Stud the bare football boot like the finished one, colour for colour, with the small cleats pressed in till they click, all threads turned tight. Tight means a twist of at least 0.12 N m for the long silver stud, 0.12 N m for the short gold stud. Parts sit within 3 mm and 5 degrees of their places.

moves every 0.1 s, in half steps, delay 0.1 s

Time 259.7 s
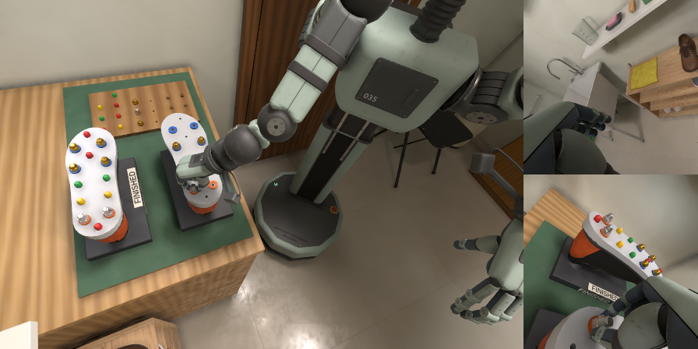C557 R478634322499600501401499513002t512529604i513551605m505538553r492536547e540536357 L586585269501600500537500593081t513510603i518411604m503411605r489410602e653525328

R502498504498512500500
R500498502500512498500
R500498502500512498500
R502498504500512500500
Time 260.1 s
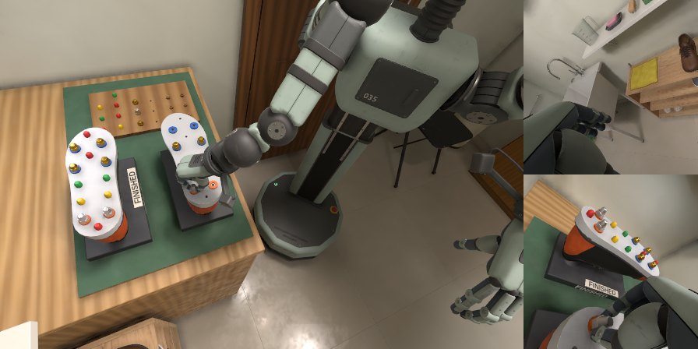C557 R478634322500600500402500522002t512529604i513551605m505538553r492536547e540536356 L586585269501600500537500593081t513510603i518411604m503411605r489410602e653525328

R502498504500512500500
R502498502500512500500
R502498502500512500500
R502498504500512500500
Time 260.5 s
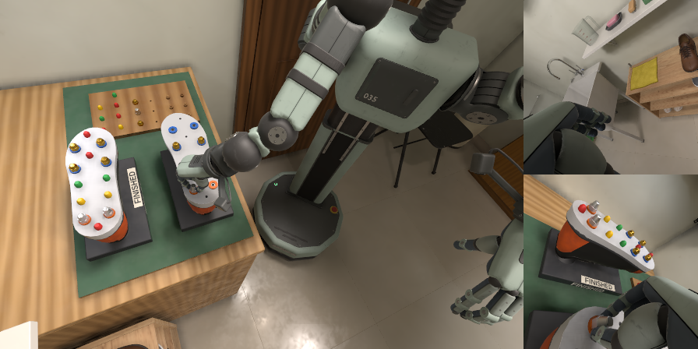C557 R479634322499600500405499532002t512529604i513551605m505538553r492536547e540538355 L586585269501600500537500593081t513510603i518411604m503411605r489410602e653525328

R500498504500512500500
hold
hold
hold
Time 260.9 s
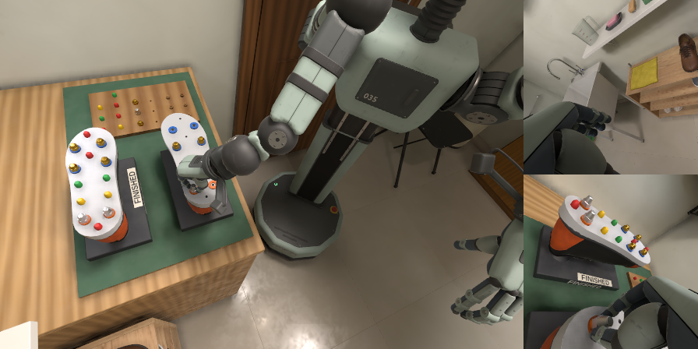C557 R478634322499600501407499536002t512529604i513551605m505538553r492536547e539538355 L586585269501600500537500593081t513510603i518411604m503411605r489410602e653525328

R500498502500518498500
R500498502500534498500
R500498502500538500500
R500498502500538500500
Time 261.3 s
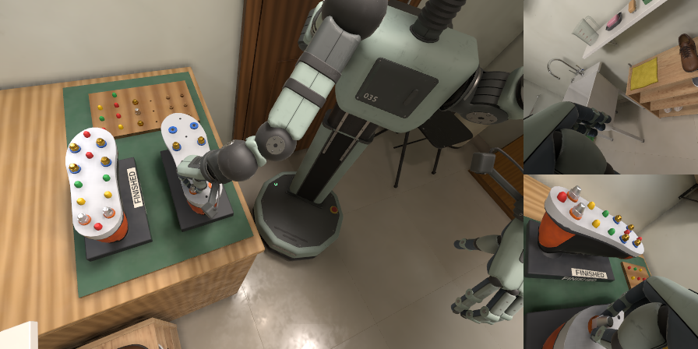C557 R478634322500600501415499553002t512529604i513551605m505538553r492536547e538541353 L586585269501600500537500593081t513510603i518411604m503411605r489410602e653525328

R500498504500538500500
R502498504500536500500t508530485r499501500
R502498504498538500500
R502498504498538500500
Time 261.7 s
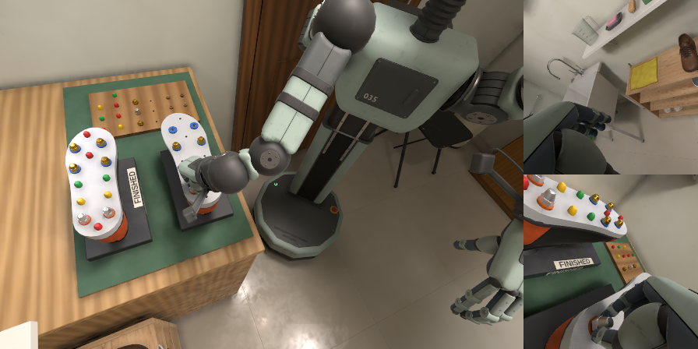C557 R478634322499600500437500578002t511529604i513551605m505538553r491536547e535546350 L586585269501600500537500593081t513510603i518411604m503411605r489410602e653525328

R502498504500538500500t509531484
R502498504500534498500
R502498504500522498500
hold
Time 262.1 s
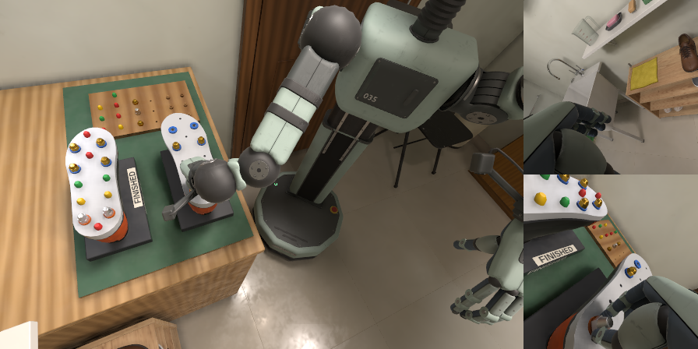C557 R478634322500600501453500588002t510529604i514551605m505538553r491536547e532551348 L586585269501600500537500593081t513510603i518411604m503411605r489410602e653525328

R502498504
hold
hold
R502498502500504500500
R502498502500508500500t511531484
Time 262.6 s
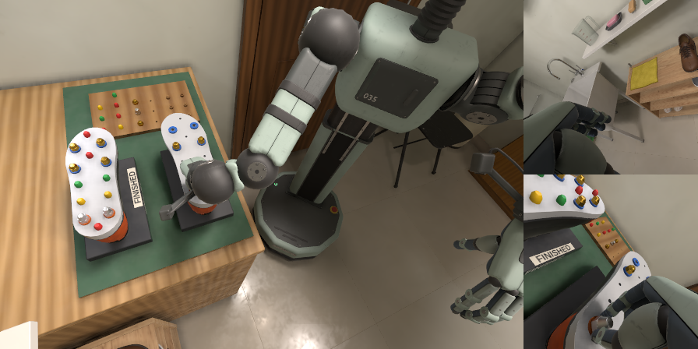C557 R478634322500600501455499589002t510529604i514551605m505538553r491536547e532552348 L586585269501600500537500593081t513510603i518411604m503411605r489410602e653525328

R502498504500510500500
R500498504498512500500
R500498504498512500500
R502498502500510500500
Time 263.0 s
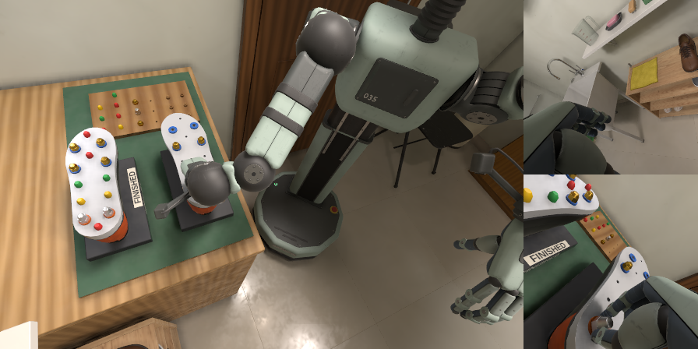C557 R478634322500600500462500592003t511529604i514551605m505538553r491536547e531553347 L586585269501600500537500593081t513510603i518411604m503411605r489410602e653525328

R502498502500510500500
R500498504500512500500
R500498504500512500500
R502498504500510500500t512532483
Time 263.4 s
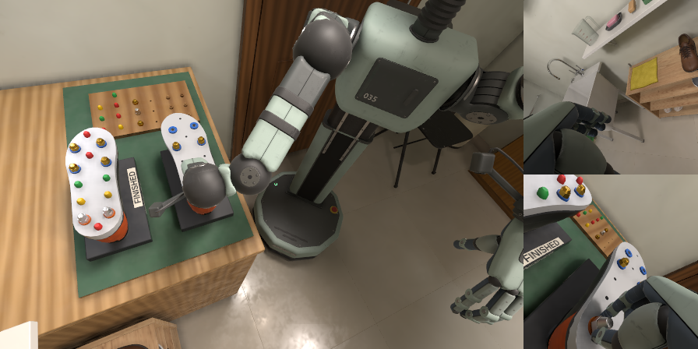C557 R478634322500600501469499595003t510529604i514551605m505538553r491536547e530555347 L586585269501600500537500593081t513510603i518411604m503411605r489410602e653525328

hold
hold
R502498504498502500500
hold
